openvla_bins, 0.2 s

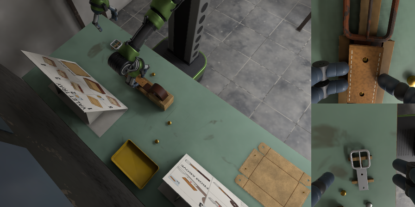R -246 -411 1003, 8 37 93, 67 -71 23, 80, tips 0 -49 146, 12 48 147, -12 48 147. L -83 -117 1002, 4 40 92, 67 -69 27, 34, tips 0 26 129, 12 -25 131, -12 -25 131. Base. Camera 903, -6 -38 -92

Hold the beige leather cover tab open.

128 128 128 128 128 128 162 128 128 128 128 128 128 128 128 128 128 126 124 128 128 128 39 128 128 128 128 128 128 128 128 128 128 128 128
